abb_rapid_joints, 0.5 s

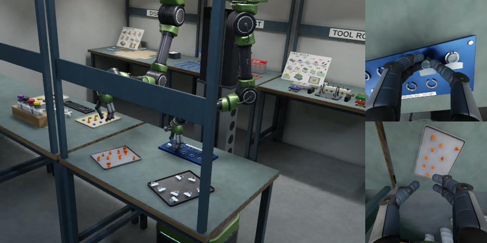R joints -4 16 94 -41 -104 -104, 563 -260 1048, 0 0 -100, -10 100 0, 26, tips 0 -22 145, 12 21 147, -12 21 147. L joints -41 -16 98 35 -66 98, 280 -12 854, 12 3 -99, -35 -93 -7, 12, tips 0 16 145, 12 -12 146, -12 -15 147. Torso joints 800. Base. Camera 1707 1076 1727, -75 -55 -37, -60 80 4
T_ROB_R: MoveAbsJ [-3.7,16.3,93.5,-41.4,-103.9,-104.5], vmax, fine, tool0;
T_ROB_R: g_MoveTo 25.7;
T_ROB_R: Set_thumb [0.0,-22.1,145.2];
T_ROB_R: Set_index [11.5,20.7,146.8];
T_ROB_R: Set_middle [-11.5,20.7,146.8];
T_ROB_L: MoveAbsJ [-41.4,-16.4,97.6,34.6,-66.5,98.4], vmax, fine, tool0;
T_ROB_L: g_MoveTo 12.4;
T_ROB_L: Set_thumb [0.0,15.5,145.2];
T_ROB_L: Set_index [11.5,-12.5,145.6];
T_ROB_L: Set_middle [-11.5,-15.4,147.0];
Set_torso [799.7];
Set_base [0.0,0.0,0.0];

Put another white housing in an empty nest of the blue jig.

T_ROB_R: MoveAbsJ [-3.7,16.2,93.6,-41.4,-104.0,-104.5], vmax, fine, tool0;
T_ROB_R: g_MoveTo 26.2;
T_ROB_R: Set_thumb [0.0,-22.3,145.2];
T_ROB_R: Set_index [11.5,21.1,146.9];
T_ROB_R: Set_middle [-11.5,21.1,146.9];
T_ROB_L: MoveAbsJ [-41.5,-16.5,97.6,34.5,-66.3,98.4], vmax, fine, tool0;
T_ROB_L: g_MoveTo 20.6;
T_ROB_L: Set_thumb [0.0,20.1,145.5];
T_ROB_L: Set_index [11.5,-17.6,145.6];
T_ROB_L: Set_middle [-11.5,-20.7,146.8];
Set_base [0.1,0.0,0.0];
